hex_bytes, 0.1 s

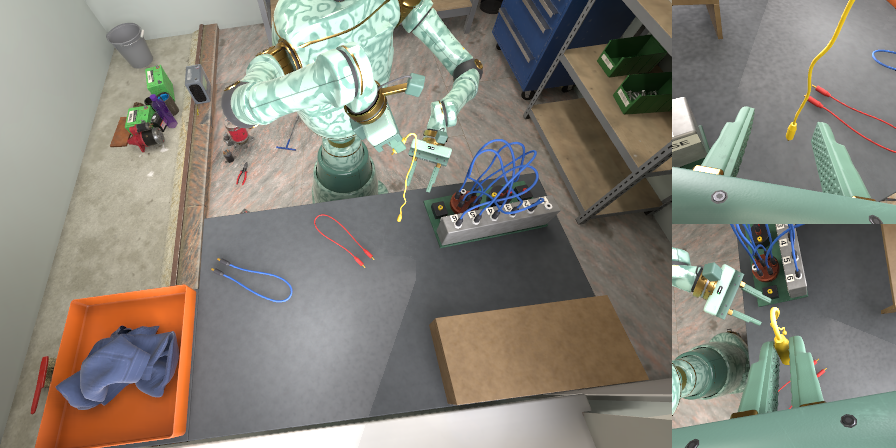R 85 528 445, 47 88 11, 20 1 -98, 11. L 182 833 541, -34 54 -77, -92 0 40, 50. Base. Camera 1028, -6 89 45, 100 7 0

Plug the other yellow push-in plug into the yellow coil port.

800800800800800800FEF8008008008008008008AA800800800
